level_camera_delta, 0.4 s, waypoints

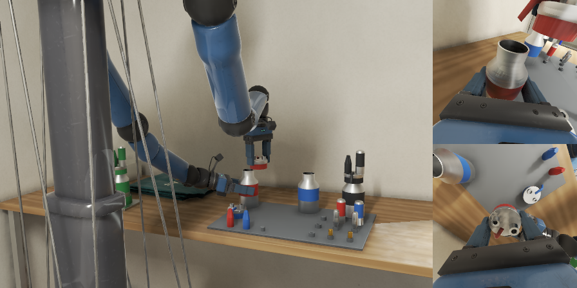R 138 310 1520, 0 100 0, -80 0 -59, 62. L 106 423 1571, 96 26 11, 11 0 -99, 71. Base. Camera 1338, 0 16 99, 100 3 0

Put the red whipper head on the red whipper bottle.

R472496543500406500489 L500500500500500500489 B500500500
